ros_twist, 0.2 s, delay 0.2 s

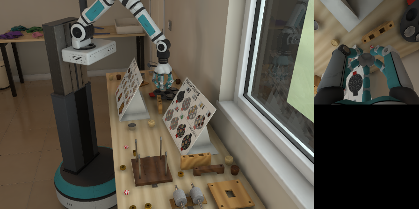R 601 37 1044, 0 -1 -100, 83 56 0, 42, tips 0 -29 147, 27 -9 146, 17 24 146, -17 24 146, -28 -9 146. Base. Camera 1280 -1492 1773, -38 80 -46, 91 42 0

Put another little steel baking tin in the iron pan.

twist: {linear: {x: -0.072, y: 0.221, z: -0.054}, angular: {x: 0.00, y: 0.00, z: 0.00}}
gripper: {position: 0.028}
thumb: {thumb_x: 0.000, thumb_y: 0.006, thumb_z: -0.003}
index: {index_x: 0.000, index_y: 0.000, index_z: 0.000}
middle: {middle_x: 0.000, middle_y: 0.000, middle_z: 0.000}
ring: {ring_x: 0.000, ring_y: 0.000, ring_z: 0.000}
little: {little_x: 0.003, little_y: -0.004, little_z: -0.007}
cmd_vel: {linear: {x: 0.000, y: 0.000}, angular: {z: 0.00}}
